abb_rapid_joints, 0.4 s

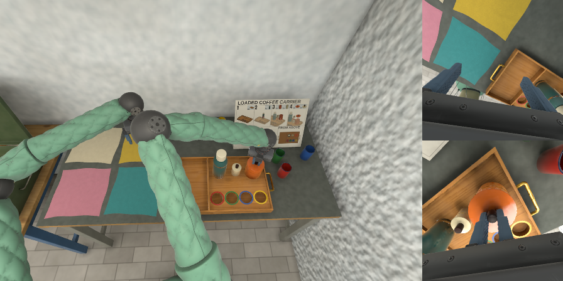R joints 123 -9 114 118 -113 -61 -58, 531 -639 961, 0 0 -100, -62 -79 0, 17. L joints 105 13 -86 89 104 -98 78, 737 -144 1127, 0 0 -100, 0 -100 0, 110. Torso joints 574. Base. Camera 120 -213 1902, 53 -22 -82, -34 -94 3
T_ROB_R: MoveAbsJ [122.6,-8.9,113.8,117.8,-112.8,-61.2,-58.0], vmax, fine, tool0;
T_ROB_R: g_MoveTo 16.9;
T_ROB_L: MoveAbsJ [105.0,13.2,-85.6,89.4,104.2,-97.8,77.8], vmax, fine, tool0;
T_ROB_L: g_MoveTo 110.0;
Set_torso [573.6];
Set_base [0.0,0.0,0.0];

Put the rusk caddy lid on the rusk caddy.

T_ROB_R: MoveAbsJ [122.0,-8.6,114.4,117.9,-112.0,-60.6,-58.5], vmax, fine, tool0;
T_ROB_R: g_MoveTo 0.4;
T_ROB_L: MoveAbsJ [105.0,13.1,-85.5,89.3,104.2,-97.9,77.7], vmax, fine, tool0;
Set_torso [572.5];
Set_base [0.0,0.1,0.0];
